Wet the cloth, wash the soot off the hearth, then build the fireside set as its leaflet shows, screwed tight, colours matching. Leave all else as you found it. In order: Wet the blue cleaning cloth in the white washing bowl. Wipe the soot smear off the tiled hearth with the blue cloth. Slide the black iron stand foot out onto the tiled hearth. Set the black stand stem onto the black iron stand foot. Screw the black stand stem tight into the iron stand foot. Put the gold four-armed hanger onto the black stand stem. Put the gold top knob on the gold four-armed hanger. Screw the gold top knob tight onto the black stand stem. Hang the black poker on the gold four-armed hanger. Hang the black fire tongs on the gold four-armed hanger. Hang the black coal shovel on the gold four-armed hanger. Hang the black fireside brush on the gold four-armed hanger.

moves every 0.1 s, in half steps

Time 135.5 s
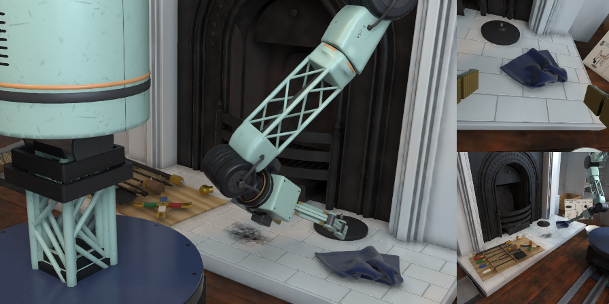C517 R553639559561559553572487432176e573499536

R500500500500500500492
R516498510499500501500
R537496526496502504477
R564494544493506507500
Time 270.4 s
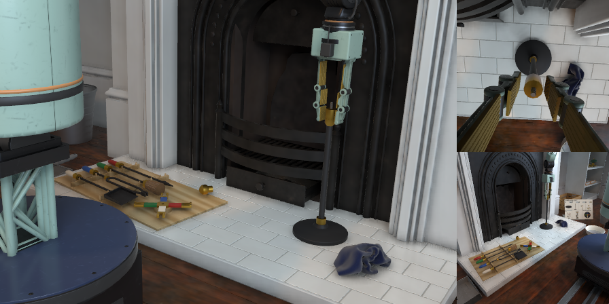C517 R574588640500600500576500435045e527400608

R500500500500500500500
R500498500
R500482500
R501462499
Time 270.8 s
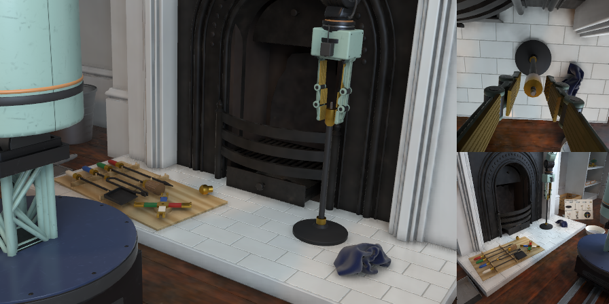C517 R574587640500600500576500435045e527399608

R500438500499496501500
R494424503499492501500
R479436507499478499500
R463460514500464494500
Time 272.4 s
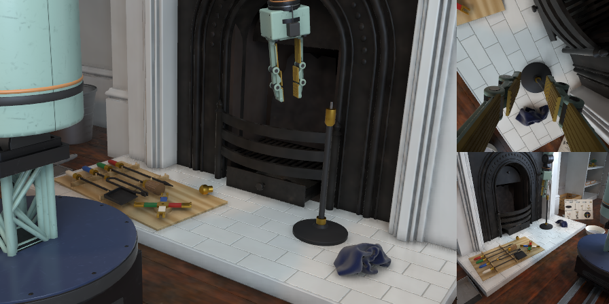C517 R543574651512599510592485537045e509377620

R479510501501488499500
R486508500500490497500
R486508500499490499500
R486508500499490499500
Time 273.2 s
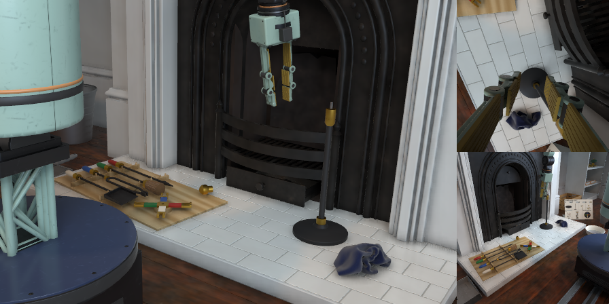C517 R537578651513598513583482552045e507379623

R466522503500468494500
R453532504501458493500
R449536506503454492500
R449538506503452492500
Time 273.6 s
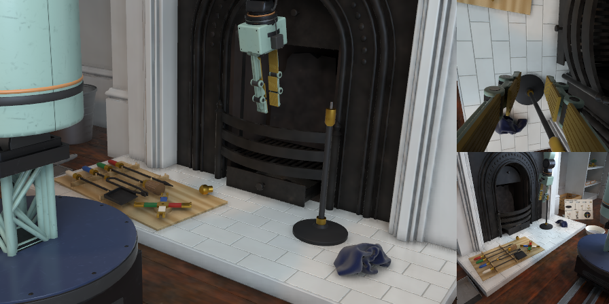C517 R528584652514597517564478574045e506384627

R449540503503454492500
R448542501501454493500
R449542503503454492500
R448544501504454493500
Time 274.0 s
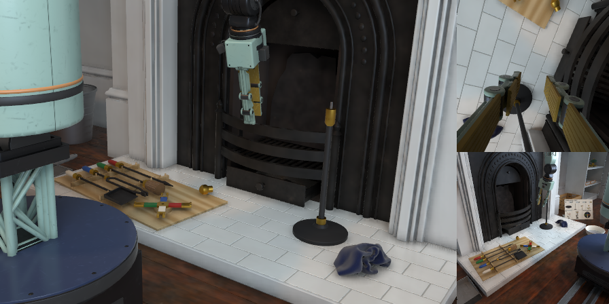C517 R517593653514596523532474591045e505393632

R448546501506454492500
R449548500506454492497
R448548498507454490497
R446548500507454490500
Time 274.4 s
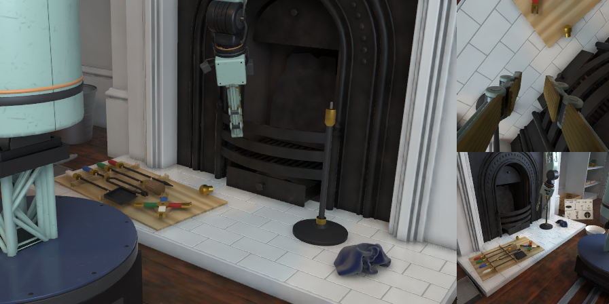C517 R506603653511595531496470595042e505406636

R446550500507456490500
R446550500509456489500
R445550498510454487500
R445550498510456487500
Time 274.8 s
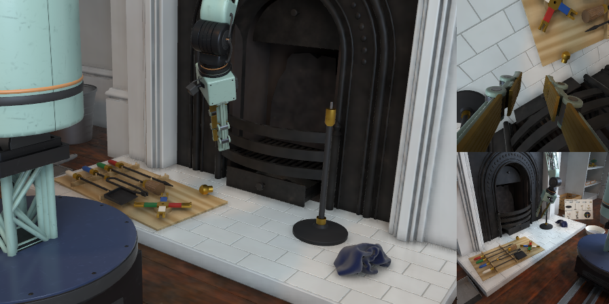C517 R494614653508592538461467586042e504421640

R445550498511456486500
R445552498511456486500
R445552501513458484500
R445552501514458483500
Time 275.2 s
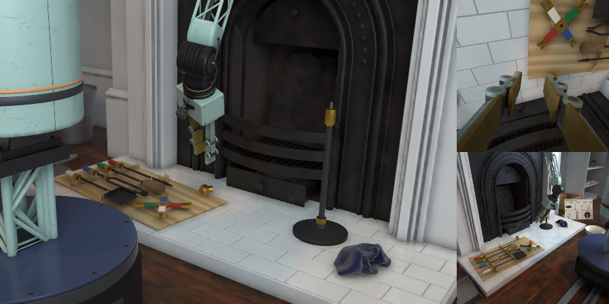C517 R482625653505588547432469566042e502439642

R443552500516458482500
R442552498516458482500
R442552498517460480500
R446552500518462479500
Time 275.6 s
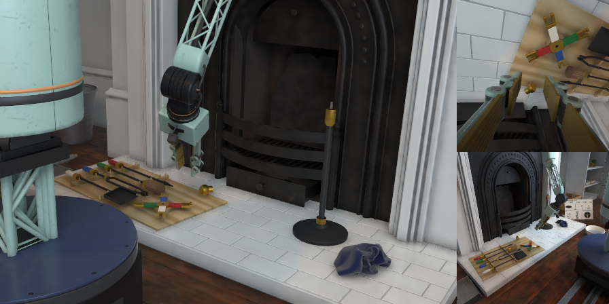C517 R469636653501583556411475538042e499459643

R446554500517462477500
R443552500518462476500
R443552500521464476500
R448548498520468477500
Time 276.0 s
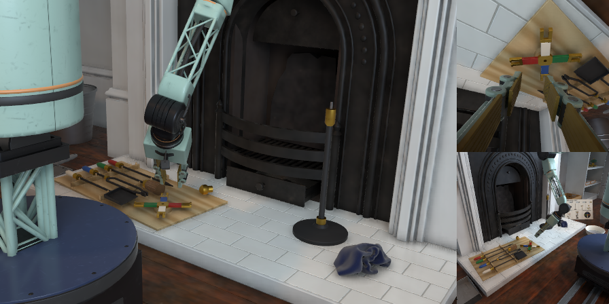C517 R457648653498575566401490508042e494481642

R460538500517476480500
R473524499513484487500
R490512499
R499504499
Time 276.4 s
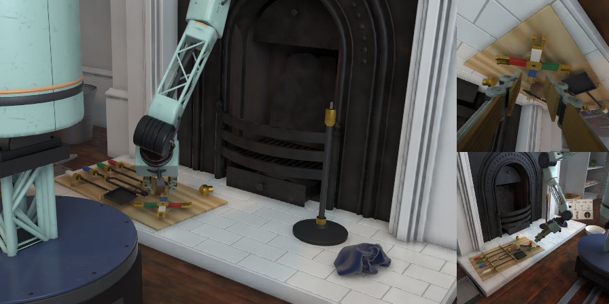C517 R450653653497569572400500495042e490493639

hold
R500500500500500500500
R501506504
R500522511
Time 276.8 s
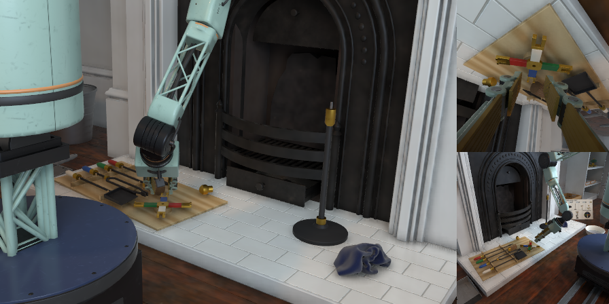C517 R450654653497569572400500495042e490493639

R499540518500500500497
R496554524
R497558525497502500497
R499554521
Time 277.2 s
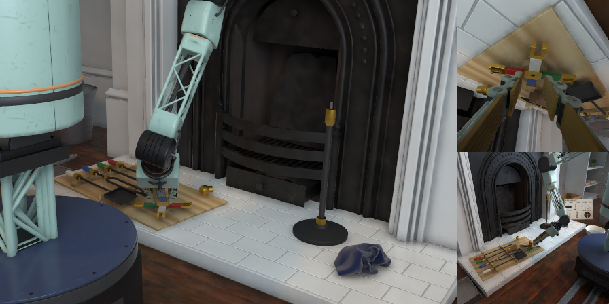C517 R450665659496569572400500495039e484501640

R499546513
R499532507
R500518503
hold
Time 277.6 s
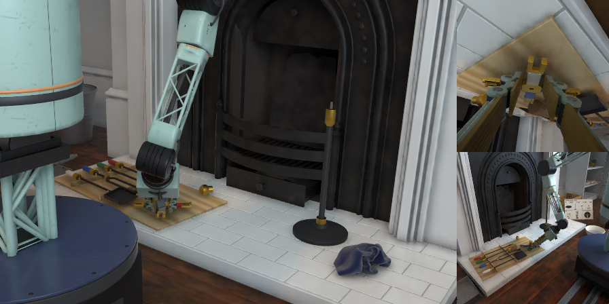C517 R450672660496569572400500495039e481506639

hold
hold
R500500500500500500461
hold
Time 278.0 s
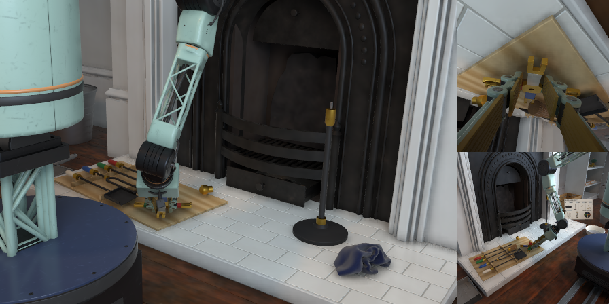C517 R450672661497570572400500495039e481506640

hold
hold
hold
hold
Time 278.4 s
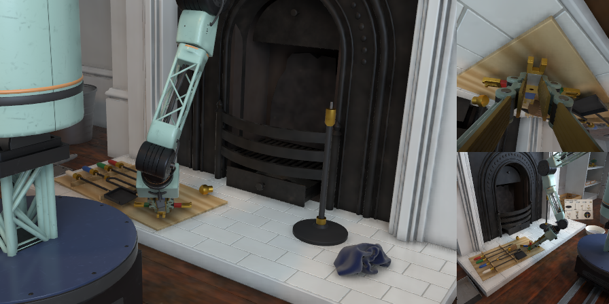C517 R450672660497569572400500495021e481506639

hold
hold
R500478503
R500454503
R499440501
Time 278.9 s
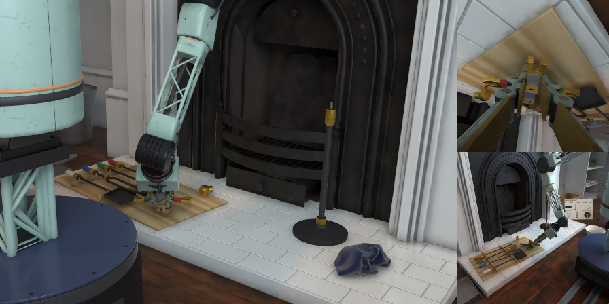C517 R450666661497570571400500496021e481502642

R500438500
R500440500
R501446501
R501466501
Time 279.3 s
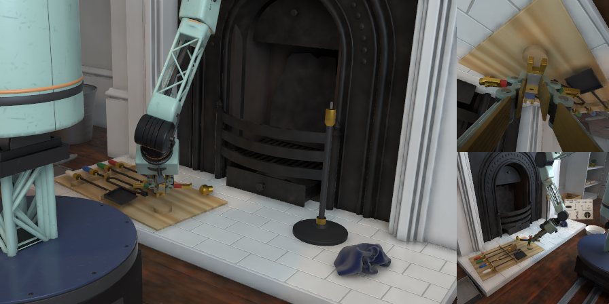C517 R450654661497570571400500496021e483491645

hold
hold
hold
R518478496503504500500
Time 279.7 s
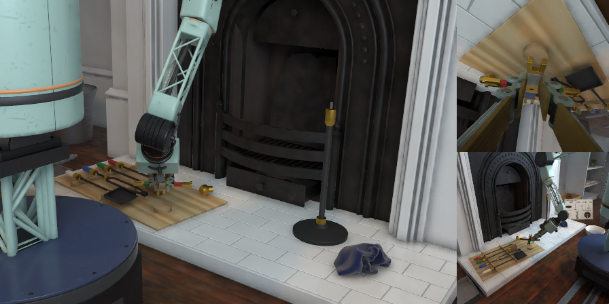C517 R450654661497570572400500496021e484490645

R538454493503506500500
R558430490501508501500
R575414490501512501500
R582408489503514500500
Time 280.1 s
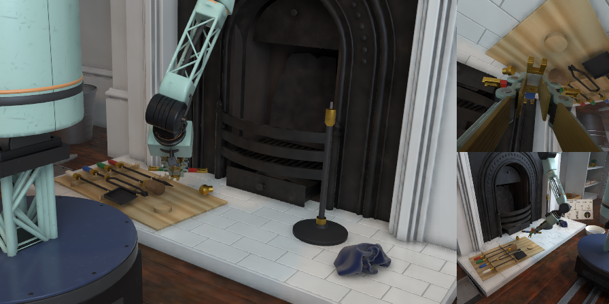C517 R464638658502570571400500504021e495477641

R582408489503514500500
R582408489503514500500
R582408489503514500500
R582410489504514499500
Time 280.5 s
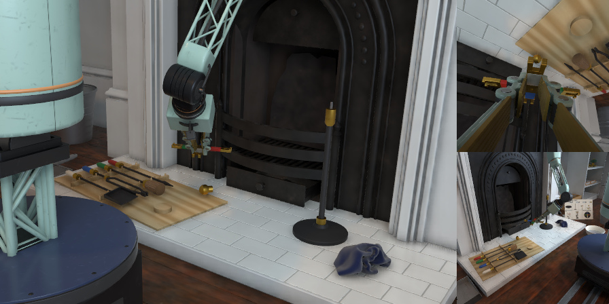C517 R481618655510570571401499514021e509456634

R582408489504514499500
R582408489503516497500
R582408489503516497500
R581408488503514500500
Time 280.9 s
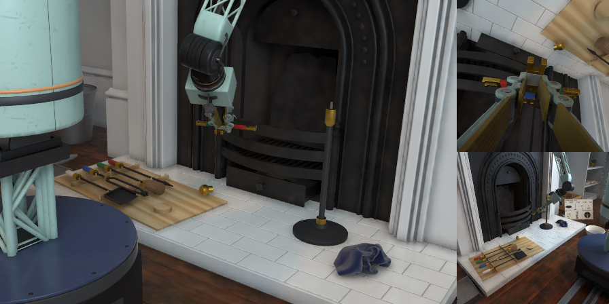C517 R499599653518570569403500525021e519434626

R582408489503514500500
R585412486503514500500
R588416483501516499500
R591420480503516497500
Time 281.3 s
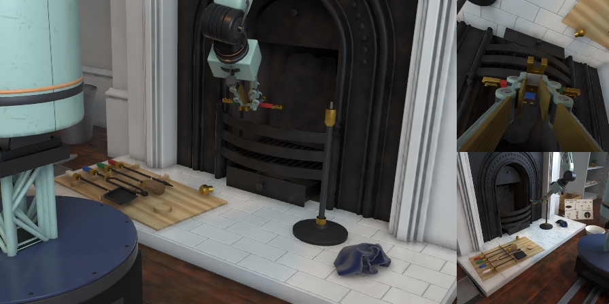C517 R518580649524570567406499535021e525411615

R593424478503516497500
R599434475503516497500
R603442471503516497500
R606458465503518497500
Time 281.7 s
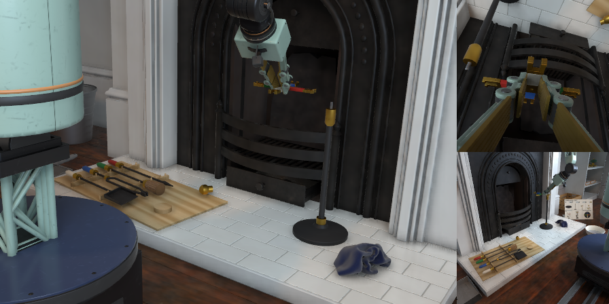C517 R540567643532570564411499546021e530394602

R609470459503518497500
R613482458503518497500
R606492456503516497500
R584512465501514496500
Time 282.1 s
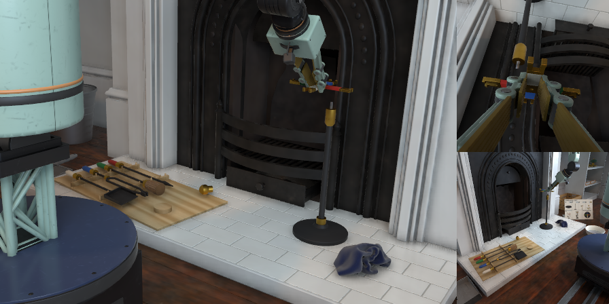C517 R563565634539569561417498555021e536388587

R555526476501510496500
R528530489
R507524496500504497500
R497514500
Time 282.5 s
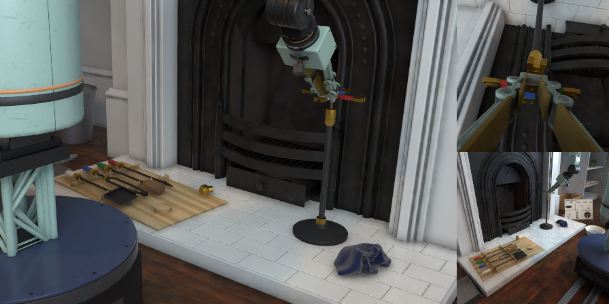C517 R569571632542569559419499558021e539395584

hold
hold
R500498500
R500498500
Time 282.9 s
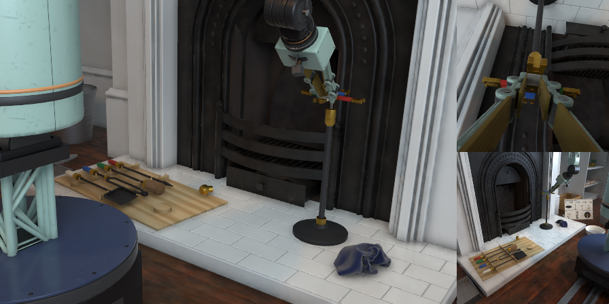C517 R569571632542569559419499559021e539395585

hold
R506498503
R516498510
R528498517501500499500
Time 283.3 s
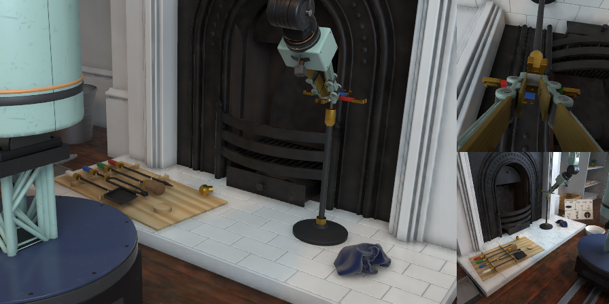C517 R571572633542569559419499559021e539395585

R540496523
R542496526
R544494527501500496500
R535498521
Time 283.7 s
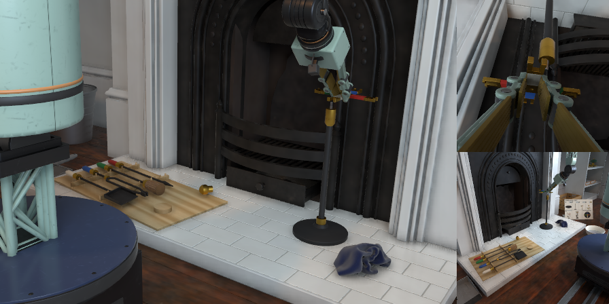C517 R580572639542569559419500558021e539395586

R520506511
R508506506
R501502501
hold
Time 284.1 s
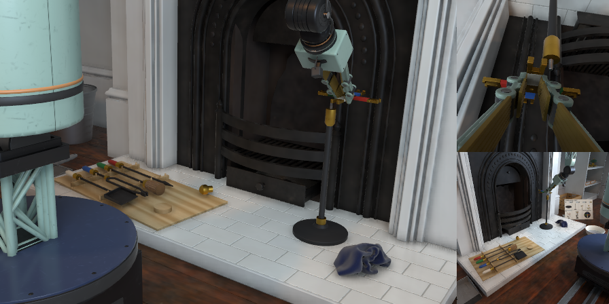C517 R582573640543568559419500559021e539397587

hold
R507496490
R518496479
R527496468
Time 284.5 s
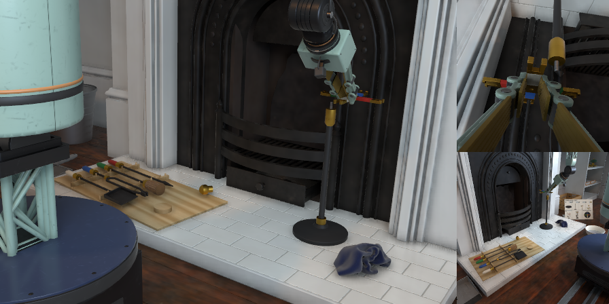C517 R585573637543569559419500558021e540397585

R531496460
R534496458500500500500
R533498459
R527496468
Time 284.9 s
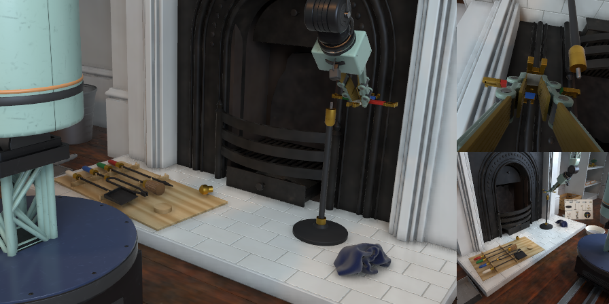C517 R592573629542569559419500558021e544397575

R520496475501502499500
R510498487
hold
hold
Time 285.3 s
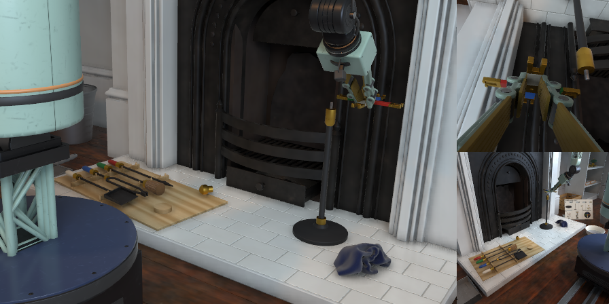C517 R594573626542569559419500559021e545397572

R499496499
hold
hold
R489490503
R475482506
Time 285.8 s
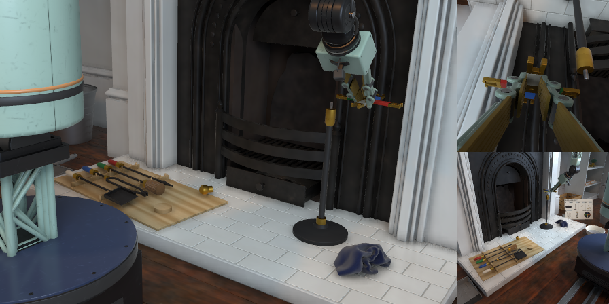C517 R593572626542569559419500559021e545396572

R458476508
R445480513
R435488517
R432496517
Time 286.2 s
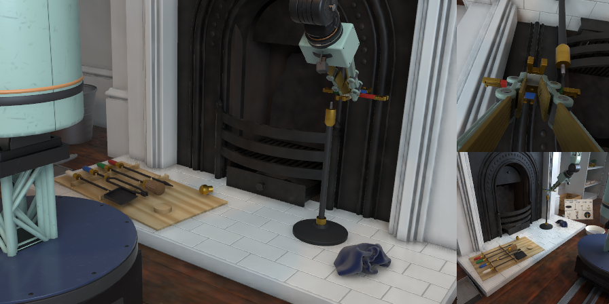C517 R581569629543569558419501559021e541392578

R432500517
R439504515
R462512510
R482516504
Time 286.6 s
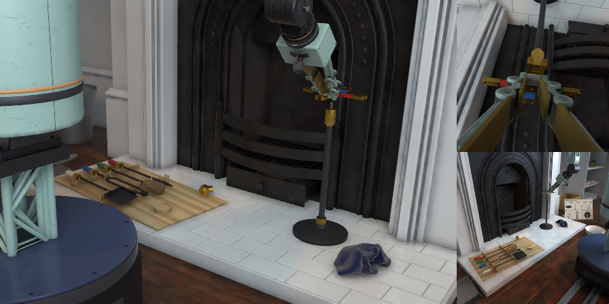C517 R569570632543569558419501559021e538394586

R496512501
hold
hold
R500496497
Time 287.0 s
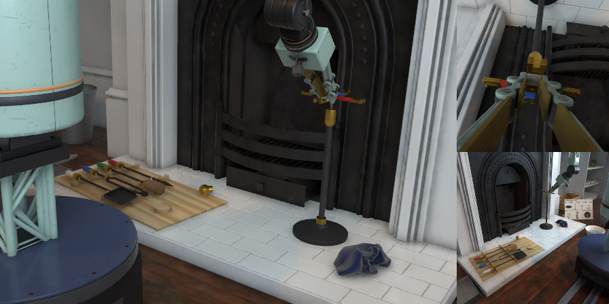C517 R569572632542569559419500559021e539395585

hold
hold
R499504499
R497510500
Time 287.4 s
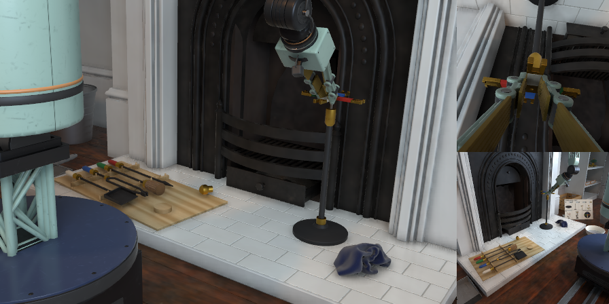C517 R569572632542569559419500559021e539396585

R499510501
R500504500
R501502499
R500504497
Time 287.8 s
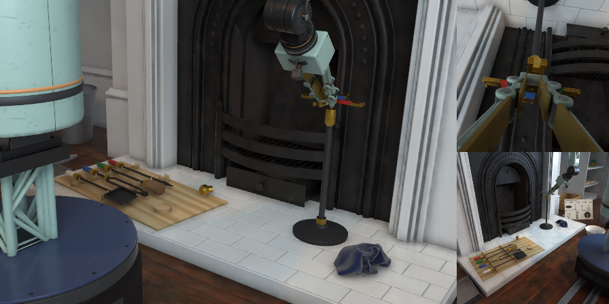C517 R569574632542569559419500559021e540398586

R499508499
R500508500
R500506500
hold
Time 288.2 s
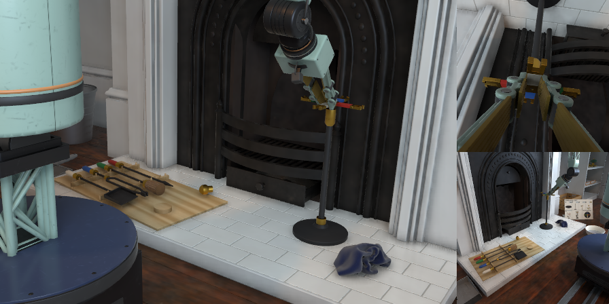C517 R569576632542569559419500559021e540400586

hold
hold
R500504500
R500510500
R500512500
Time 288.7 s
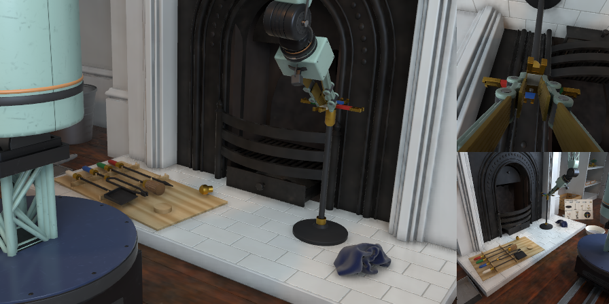C517 R569578632542569559419500559021e540401586

R500510500500500500517
hold
hold
hold
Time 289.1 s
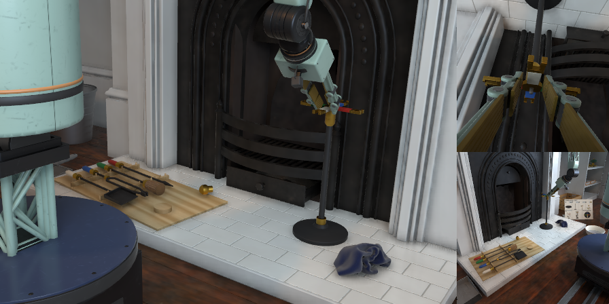C517 R569579632542569559419500559039e541403586

hold
hold
R496482496
R492460494
R482438501499492501500
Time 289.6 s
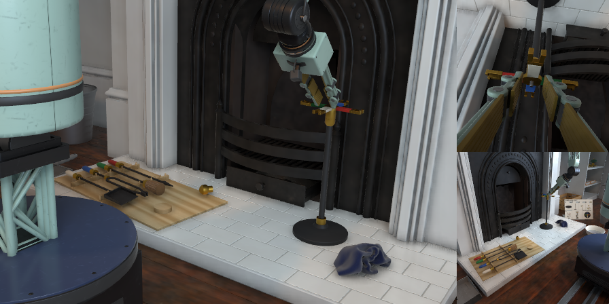C517 R567573631542569559419500558039e540399585

R469438517493482504500
R456454538487470504500
R447482561482460507503
R443500568479456507500
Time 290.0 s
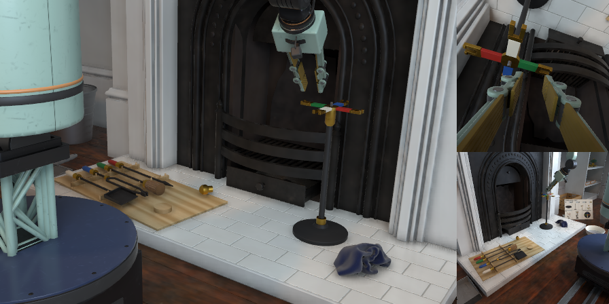C517 R557565641526576559407503538040e534384588

R443510565477456503500
R443524559476456501500
R443534554475458500500
R443542548475460497500
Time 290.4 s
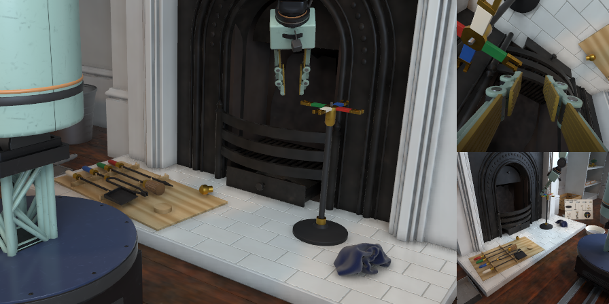C517 R545571653509586550400507506042e526381601

R443548545473460496503
R445552544473460493500
R446554542473460490500
R445556541473462490500
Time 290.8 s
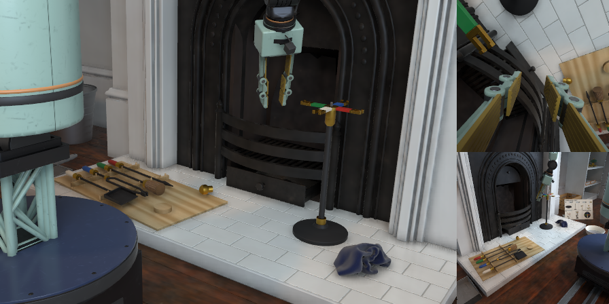C517 R533583662501594534404511473045e516387617

R446558539473462487500
R448558538475462486500
R448562538475462483503
R449560539476464482500
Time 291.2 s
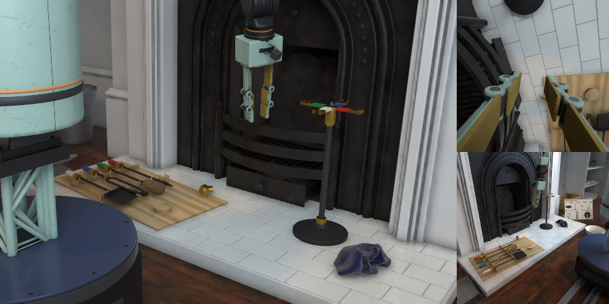C517 R521597670504599516418513445047e503396635

R450558538477466483500
R467540530483474486500
R483522520490486490500
R491514514496490493500
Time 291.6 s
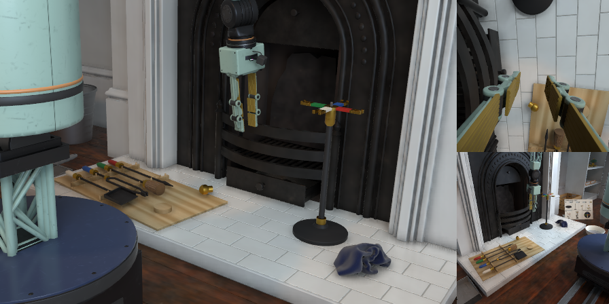C517 R514605675510599506429512430048e491405648

R490516513497490494500
R490516513497492494500
R490514513496492493500
R489516511496490493500
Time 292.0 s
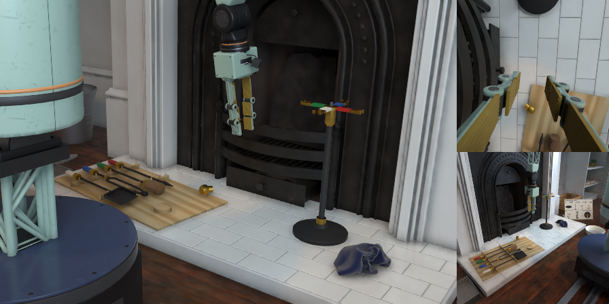C517 R512608677514599504435512425048e486409652

R484518513494488494500
R472536523490478487500
R456554532483468480500
R450564538482462476500
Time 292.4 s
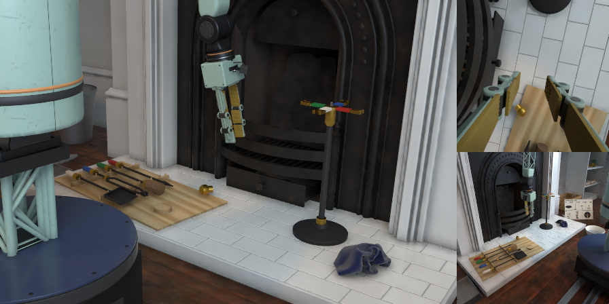C517 R505617682523597498452510413048e476417660

R450562538485462473503
R449564539487462473500
R446564539489460472504
R446564539490460470500
